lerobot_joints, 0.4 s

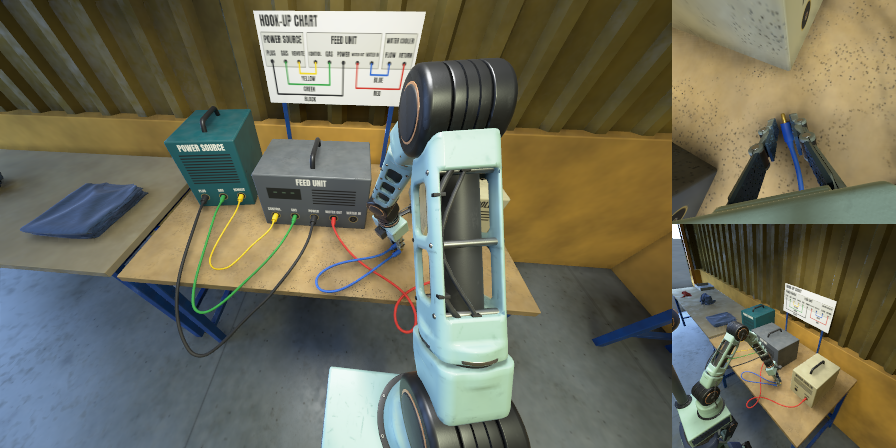R joints -12 36 -4 116 -53 24 108, 535 -28 25, 27 -33 -91, -77 -63 0, 23. Torso joints 345. Base. Camera 0 143 662, 69 7 -72, 10 -100 0
{"j1.pos": -11.9, "j2.pos": 36.2, "j3.pos": -4.0, "j4.pos": 115.7, "j5.pos": -52.9, "j6.pos": 24.1, "j7.pos": 107.6, "grip.pos": 17, "t1.pos": 345.5, "forward.pos": 0.0, "left.pos": 0.0, "turn_left.pos": 0.0}

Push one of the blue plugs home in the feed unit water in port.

{"j1.pos": -13.3, "j2.pos": 35.7, "j3.pos": -4.6, "j4.pos": 116.9, "j5.pos": -53.2, "j6.pos": 23.9, "j7.pos": 109.1, "grip.pos": 17, "t1.pos": 344.8, "forward.pos": 0.0, "left.pos": 0.0, "turn_left.pos": 0.0}
